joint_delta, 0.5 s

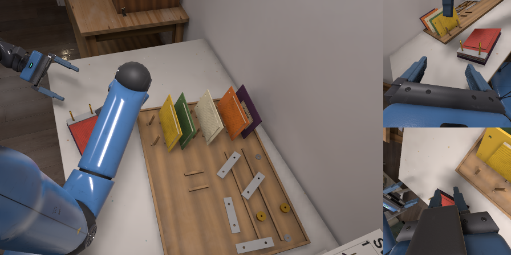R joints -12 0 111 19 -88 17, 482 -58 126, 29 39 -87, 4 -92 -40, 32. L joints 24 3 80 68 -94 48, 471 163 83, 26 -89 -37, -87 -5 -50, 94. Torso joints 761. Base. Camera 71 -415 758, 55 19 -81, 46 -88 11

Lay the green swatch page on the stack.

R719477487711533166500 B500500500
